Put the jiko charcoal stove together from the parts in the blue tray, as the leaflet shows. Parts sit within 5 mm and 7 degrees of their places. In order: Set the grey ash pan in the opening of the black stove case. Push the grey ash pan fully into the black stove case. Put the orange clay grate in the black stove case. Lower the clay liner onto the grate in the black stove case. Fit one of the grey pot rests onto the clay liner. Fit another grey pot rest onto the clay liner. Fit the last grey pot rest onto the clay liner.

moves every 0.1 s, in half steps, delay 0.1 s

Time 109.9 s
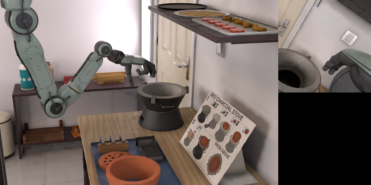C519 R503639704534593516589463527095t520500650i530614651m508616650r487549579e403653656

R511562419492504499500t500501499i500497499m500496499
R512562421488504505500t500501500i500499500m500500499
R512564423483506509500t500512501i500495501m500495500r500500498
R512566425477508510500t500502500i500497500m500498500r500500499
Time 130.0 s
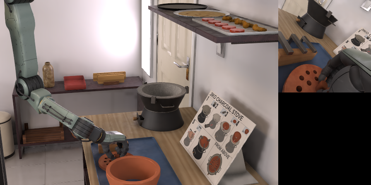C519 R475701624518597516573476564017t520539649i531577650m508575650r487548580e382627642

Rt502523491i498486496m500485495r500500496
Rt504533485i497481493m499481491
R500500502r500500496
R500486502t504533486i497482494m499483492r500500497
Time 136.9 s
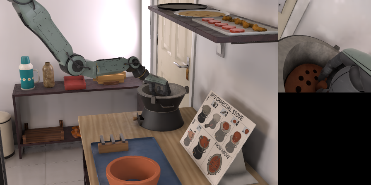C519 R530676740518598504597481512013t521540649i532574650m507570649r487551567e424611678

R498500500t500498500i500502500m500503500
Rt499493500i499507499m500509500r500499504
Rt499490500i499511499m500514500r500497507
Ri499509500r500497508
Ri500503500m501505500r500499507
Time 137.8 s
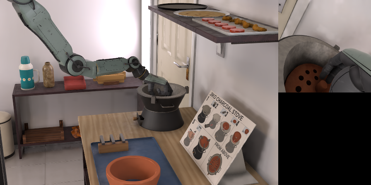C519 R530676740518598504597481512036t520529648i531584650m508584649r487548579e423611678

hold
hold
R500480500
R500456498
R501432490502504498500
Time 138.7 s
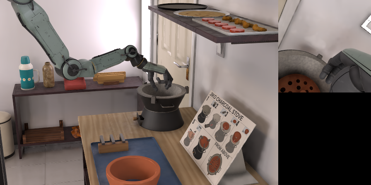C519 R530656732524597506597476504036t519528649i531584650m508584649r487548580e419615673

R488458397511522487500i500501500
R484470394511522489500t500499500
R483476392509524491500m500501500
R479482392509524493500
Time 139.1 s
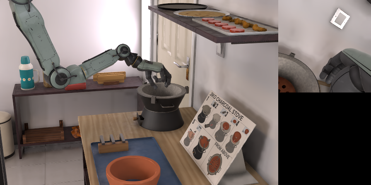C519 R527647710534594509594468486037t519528649i531585650m509585650r487548580e408621662

R475488392508524495500t500499500
R473494391508524497500
R470498393508526499500i500501500
R468502393508526501500
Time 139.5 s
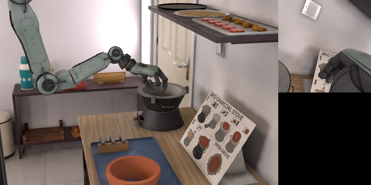C519 R522644686539592510588466467039t519527649i531585650m509585650r487548580e397625653

R466506395506526502500t500499500
R464510397502528502500
R462512399500528502500m500501500
R460518400498530504500
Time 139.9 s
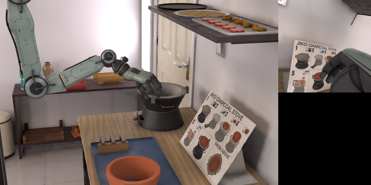C519 R514646663539592506580469449040t519527649i531586650m509586650r487548580e387627647

R458522402494532504500t500499500i500501500
R455526406490532503500
R455528408486532501500
R455534410482534501500
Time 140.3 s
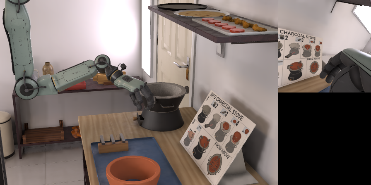C519 R504650642537592493567468433041t519526649i531587650m509586650r487548580e379627644

R455538416480534500500
R456542420478534500500
R456546424476532500500
R458552428474530500500
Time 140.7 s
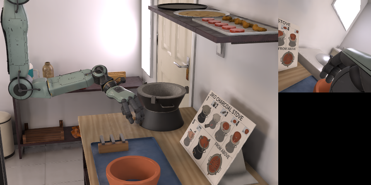C519 R495659622533590471549457424041t519526649i531587650m509586650r487548580e373627643

R459558431474530500500
R465566437476530500500
R474568446478526500500
R485558461484518501500
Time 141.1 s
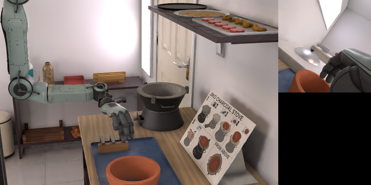C519 R486671607525582449532443424041t519526649i531587650m509586650r487548580e373627643

R494542477490512499500
R499522492
hold
R500500500
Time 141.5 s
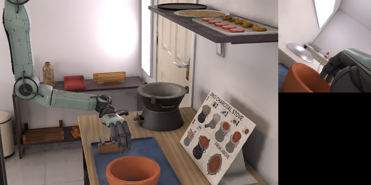C519 R484679602521579442526438426041t519526649i531587650m509586650r487548580e379627644

hold
hold
hold
hold
R500500502
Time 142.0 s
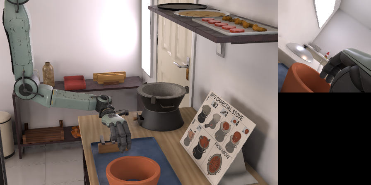C519 R484679602521579442526439426041t519526649i531587650m509586650r487548580e379627644

hold
hold
hold
R502514496500502502500
R505528490
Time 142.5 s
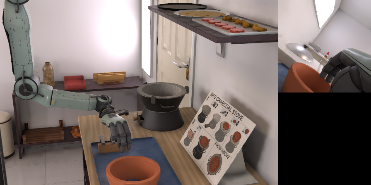C519 R484679602521579442526439426041t519526649i531587650m509586650r487548580e379627644

R505534488
R505538488
R505538488
R503534488
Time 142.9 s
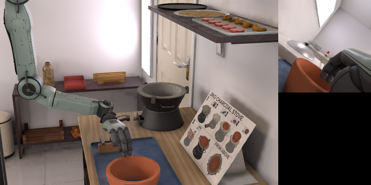C519 R485686600520579442526439426041t519526649i531587650m509586650r487548580e383627645

R503530490500500500500
R503524492
hold
R500504500
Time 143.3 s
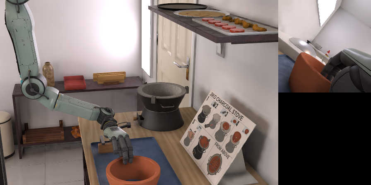C519 R486693598520579442526438426041t519526649i531587650m509586650r487548580e387627645

hold
Rt500503500i500499500m500498500
Rt500506500i500495500m500495500
Rt500506500m500495500
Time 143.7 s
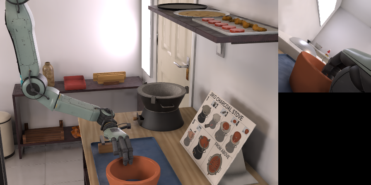C519 R486693598520579442526438426041t519526649i531587650m509586650r487548580e387627645

Rt500506500i500495500m500495500
Rt500505500i500495500m500495500
Rt500505500i500495500m500495500
Rt500505500i500495500m500494500
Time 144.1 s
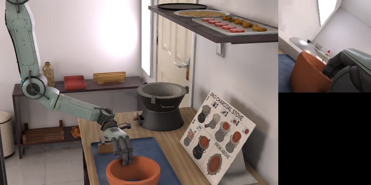C519 R486693598520579442526439426027t519534649i531580650m509580650r487548580e387627645

Rt500505500i500495500m500494500
Rt500500499i500495500m500494500
Ri500495500m500494500
Ri500495500m500494500
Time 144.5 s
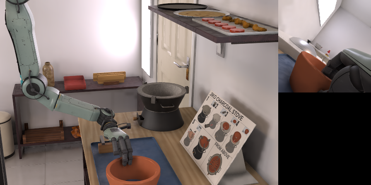C519 R486693598520579442526439426017t519537649i531574650m509572650r487548580e387627645

Ri500495500m500494500
Rt501506499i499497499m499497498
Rt502521494i498492496m499492495r500501497
Rt504533488i497486494m498487492r500500496
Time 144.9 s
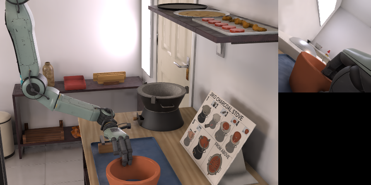C519 R486693597520579442526439425013t519536648i531570650m508568650r487548580e387627645

Rt504535486i498485494m499484491
R500496500498500500500m499483491r500500497
R500482500r500500497
R500468500494500498500r500500497
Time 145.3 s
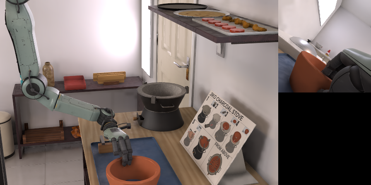C519 R486693597519579442526439425009t520539648i531567648m510567650r487549575e387627645

R502452502484500495500r500501497
R500444506477500492500r500501497
R497436510473500490500
R497438508473498490500t507535486m496481489r500501497
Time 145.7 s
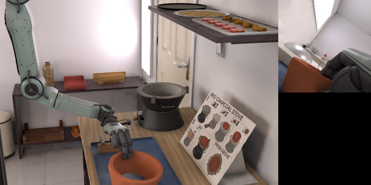C519 R486685597521574436525432431013t515537648i532570649m510569651r487550571e385627645

R500452504477498490500t511535486m496479488r500501497
R498470502483500493500
Rt515536486i497488496r500501498
R498490502
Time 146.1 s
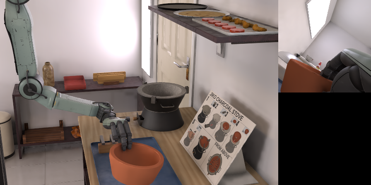C519 R486676598524566429523425438013t513536648i531568649m507569651r487551568e383627645

hold
Rt514537486i497485494
R498488504
R499474508
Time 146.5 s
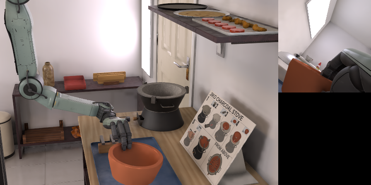C519 R486676598524566429522425438014t514536648i530570650m507569651r487551567e383627645

R501456516
R503440538t514537485i498483493
R507432561
R510432579490494495500
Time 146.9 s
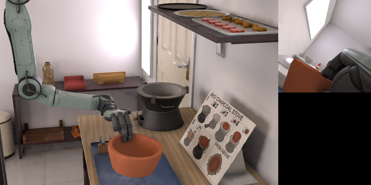C519 R487667604524566429522425438014t516536648i530571650m507568651r487551567e382627644

R511436589492484495500
R511444593492478495500
R509450593492474495500
R509454593495470494500
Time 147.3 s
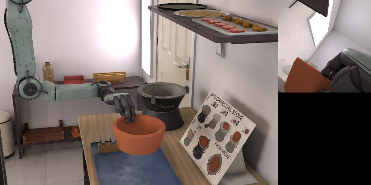C519 R490655623534565432529424441014t519536648i530572650m507567651r487551567e380627644

R510456595495470494500
R510458597495468494500
R510460597495466494500
R510462597495466494500
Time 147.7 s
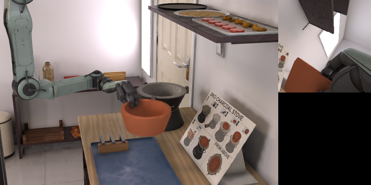C519 R493647644549565443540424448014t519536648i530572650m507567651r487551567e378627643

R510462597495466494500
R510464597497464492500
R512466597499464492500
R512468599497464492500t508537486i497481493m500483489
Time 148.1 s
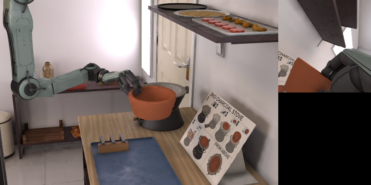C519 R496640666563565458551424459014t520536648i530572650m507567651r487551567e377627642

R512468599497464492500
R512470599499466492500
R512472599501466490500
R512474599501466490500
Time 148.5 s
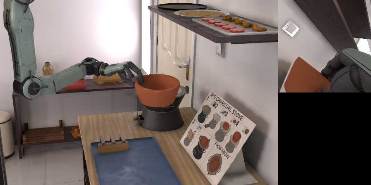C519 R500635688572565476559424472014t522535649i531572650m512566650r487551567e379627644

R512476599501466492500
R512478601501468492500
R514482601501468490500t503537486
R514488603501470490500
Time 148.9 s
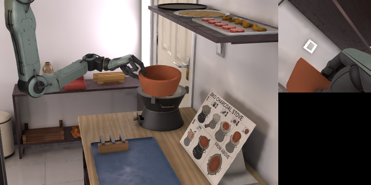C519 R503632710576565494564424485014t524535649i530572650m512566650r487551567e383627648

R514498601501474492500
R513512593501482492500
R510526577501490492500
R504530550t502537485
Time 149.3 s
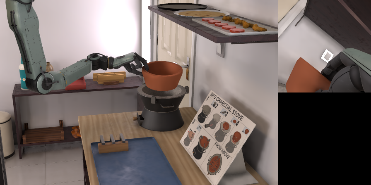C519 R507635732576565506565424494014t523535649i530572650m512566650r487551567e390626656

R500526522
R496510506
hold
hold
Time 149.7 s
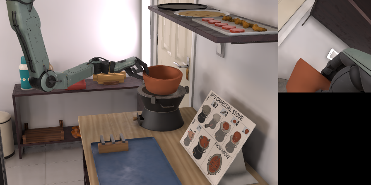C519 R507641737576565507565424495014t523535649i530573650m512566650r487551567e392625661

Rt501537485
R498492500501500490500
hold
R498494502497500488500
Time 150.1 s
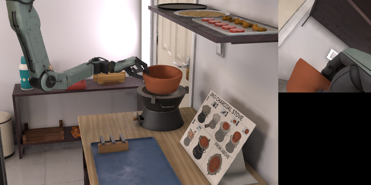C519 R507641737576564508565424495014t523535648i530572650m512566650r487551567e392625661

R497500512491500487500
R496508522485500489500
R496518528483500489500
R496528522487500489500t500537485i498481493
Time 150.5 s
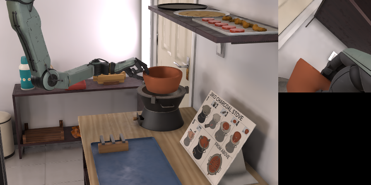C519 R508644740578562503562422501014t523535648i530572650m512566650r487551567e394624663

R497536508
R498532498498500496500
R498522494500500502500t503537486i496483494m494481489
R498510496501500512500
